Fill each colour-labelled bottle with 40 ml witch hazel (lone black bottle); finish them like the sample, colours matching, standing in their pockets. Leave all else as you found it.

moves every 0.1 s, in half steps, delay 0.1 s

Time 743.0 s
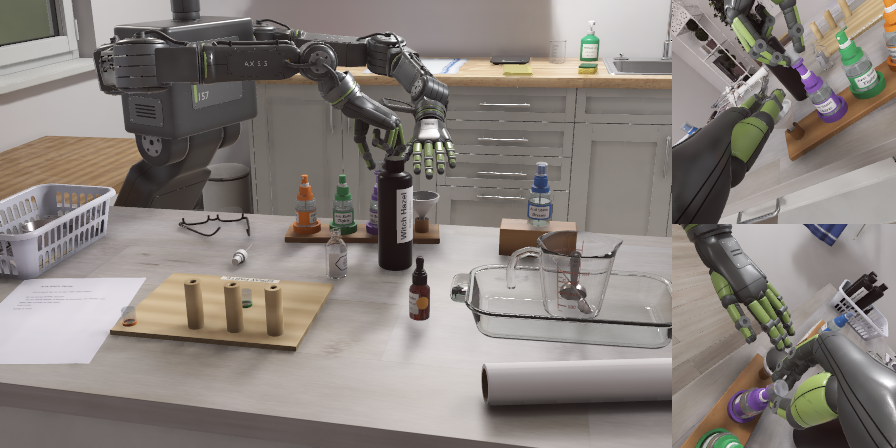C519 R517593600503600505600496504011t514533624i524560626m506559625r490543556l478542551e416545584 L541613628497595469509531595028t556396574i527357597m504350606r483355597l460378585e529561736

R496508502
R498510500
R498510502
R498508502 Lm500501500
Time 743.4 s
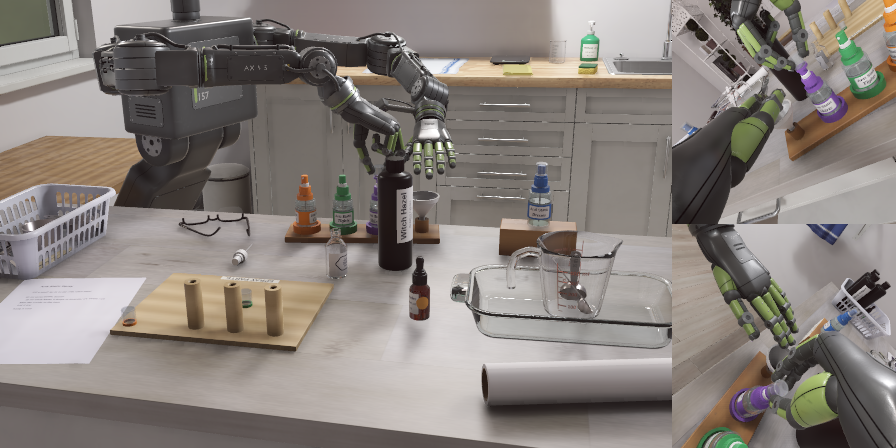C519 R516596600503600505600496504011t514533624i524560626m506559625r490543556l478542551e416546584 L541613628497595469509531595028t556396574i527357597m504350606r483355597l460378585e529561736

R498508502 Lm500497496
R498508502
R498510502
R498510502
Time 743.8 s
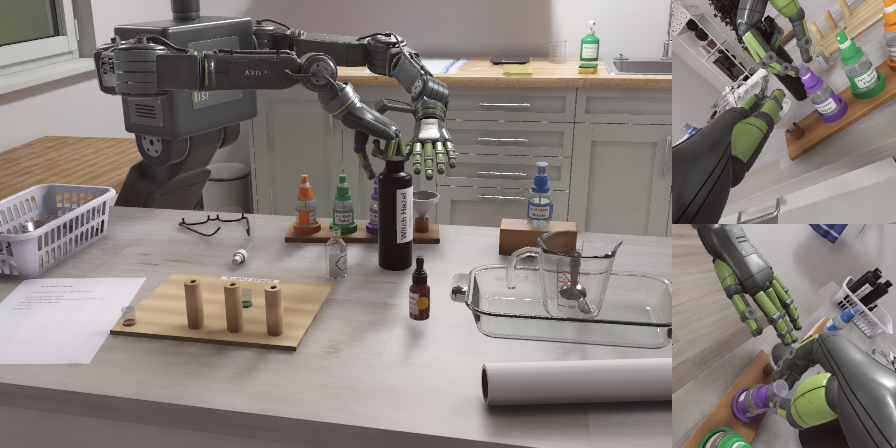C519 R517598600504600505600496504011t514533624i524560626m506559625r490543556l478542551e416547584 L541613628497595469509531595027t556396574i527357597m504351607r483355597l460378585e529561736

hold
R498498502
hold
hold
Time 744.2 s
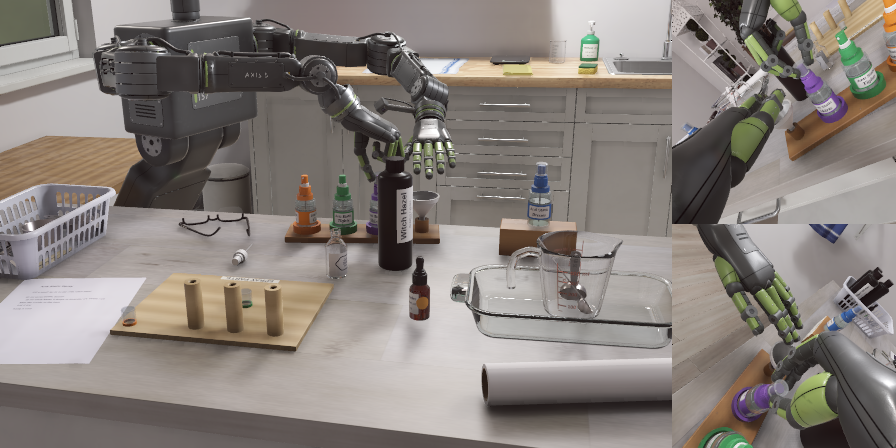C519 R517599600504600505600496504011t514533624i524560626m506559625r490543556l478542551e416547584 L541613628497595469509531595028t556396574i527357597m504350606r483355597l460378585e529561736

hold
hold
hold
hold
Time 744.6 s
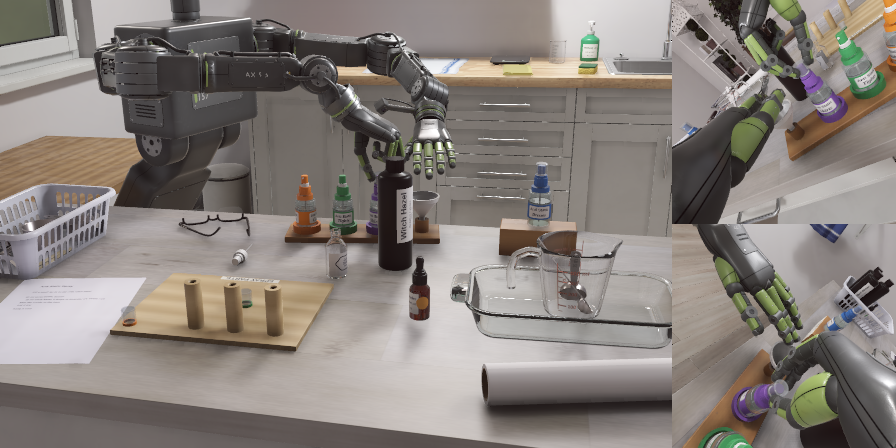C519 R517599600503600505600496504011t514533624i524560626m506559625r490543556l478542551e416547584 L541613628497595469509531595028t556396574i527357597m504350606r483355597l460378585e529561736

hold
hold
hold
hold
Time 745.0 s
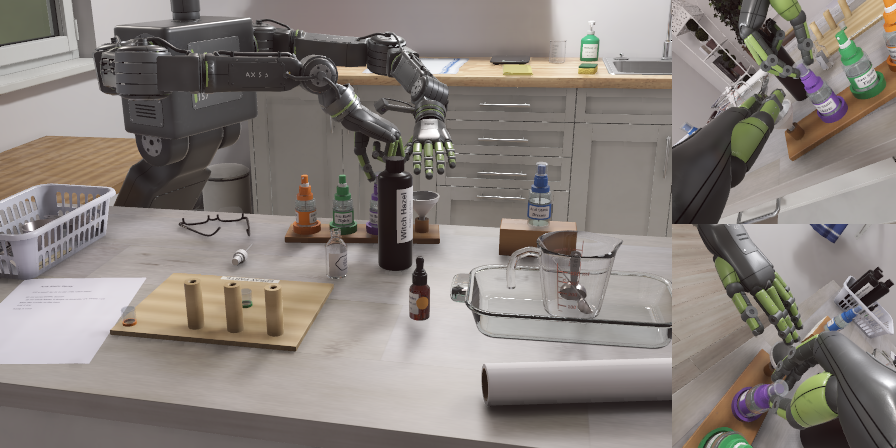C519 R517599600503600505600496504011t514533624i524560626m506559625r490543556l478542551e416547584 L541613628497595469509531595028t556396574i527357597m504350606r483355597l460378585e529561736

hold
hold
hold
hold
